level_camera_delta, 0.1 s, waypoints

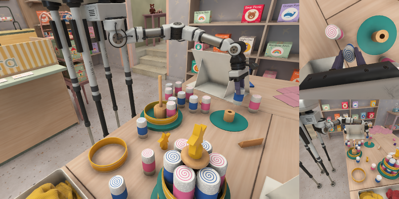R 459 399 755, 17 96 -21, -78 0 -63, 32. Base. Camera 1274, -3 49 87, 100 6 0

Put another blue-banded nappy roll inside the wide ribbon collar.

R460470490500482500498 B500500500
